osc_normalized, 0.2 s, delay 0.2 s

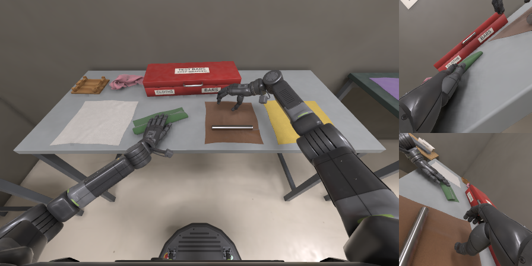R 649 -130 926, 11 33 -94, 32 88 34, 62, tips 15 8 124, 21 85 126, 4 85 125, -13 86 121, -27 88 109. L 535 179 822, 47 -6 -88, -88 9 -47, 31, tips 55 -104 74, 27 -146 93, 5 -153 102, -18 -145 97, -40 -123 85. Base. Head 0 49. Camera 84 0 1396, 64 0 -77, 0 -100 0

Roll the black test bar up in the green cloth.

[0.000, 0.000, 0.000, 0.000, 0.000, 0.000, -0.30, 0.000, 0.000, 0.000, 0.000, 0.000, 0.000, 0.000, 0.000, 0.000, 0.000, 0.000, 0.000, 0.000, 0.000, 0.000, 0.070, 0.034, -0.005, 0.000, 0.000, 0.000, 0.39, 0.000, 0.000, 0.000, 0.006, -0.004, -0.006, 0.000, 0.000, 0.000, 0.000, 0.000, 0.000, 0.000, 0.000, 0.000, 0.000, 0.000, 0.000, 0.000, 0.000]
